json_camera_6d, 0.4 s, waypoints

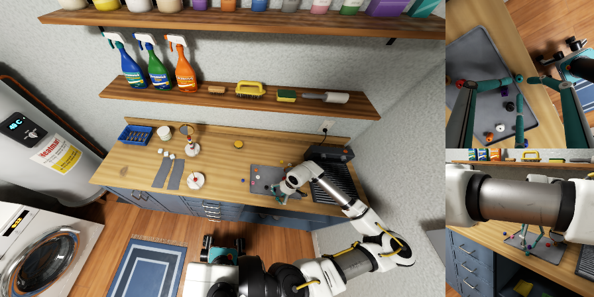R 342 292 909, 0 58 82, -91 34 -24, 37, tips 0 -25 200, 21 12 199, -22 12 199. Camera 968, -1 -58 -81
{"arm": {"position": [0.342, 0.292, 0.909], "rotation": [0.418, 0.741, -0.525, -0.908, 0.342, -0.240], "gripper": 0.037, "thumb": [0.000, -0.025, 0.200], "index": [0.021, 0.012, 0.199], "middle": [-0.022, 0.012, 0.199]}}

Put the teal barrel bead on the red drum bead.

{"arm": {"position": [0.347, 0.298, 0.915], "rotation": [0.418, 0.740, -0.526, -0.908, 0.344, -0.238], "gripper": 0.037, "thumb": [0.000, -0.024, 0.200], "index": [0.020, 0.012, 0.199], "middle": [-0.021, 0.012, 0.199]}}
